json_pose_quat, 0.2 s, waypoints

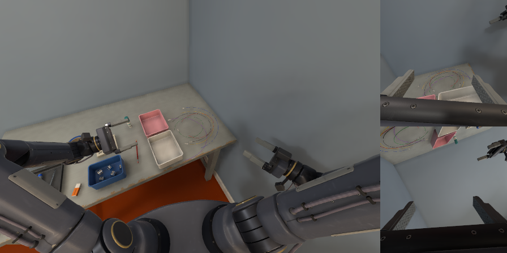R 294 -292 1130, 79 61 -7, -57 76 31, 110. L 469 202 1089, 37 -93 -7, -87 -31 -38, 110. Base. Camera 48 -11 1592, 63 -9 -77, -15 -99 0
{"right": {"position": [0.294, -0.292, 1.130], "rotation": [0.601, -0.126, 0.721, 0.321], "gripper": 0.110}, "left": {"position": [0.469, 0.202, 1.089], "rotation": [0.266, 0.513, -0.521, 0.628], "gripper": 0.110}, "base": [0.000, 0.000, 0.000]}

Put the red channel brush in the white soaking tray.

{"right": {"position": [0.294, -0.295, 1.129]}, "left": {"position": [0.469, 0.199, 1.089], "rotation": [0.266, 0.513, -0.522, 0.628]}, "base": [-0.001, 0.008, 0.029]}
